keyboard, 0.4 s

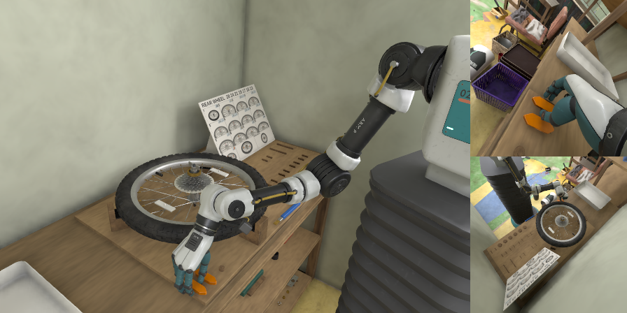R -74 670 604, 0 100 -1, -58 -1 -81, 28, tips 15 25 125, 23 68 126, 6 69 126, -10 41 66, -21 39 60. Base. Camera 1477, 2 45 89, 100 -4 0

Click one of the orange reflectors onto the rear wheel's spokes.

> x10 thumb 0 8 -2 index 0 -6 -1 middle 0 -5 -2 ring 0 0 -1
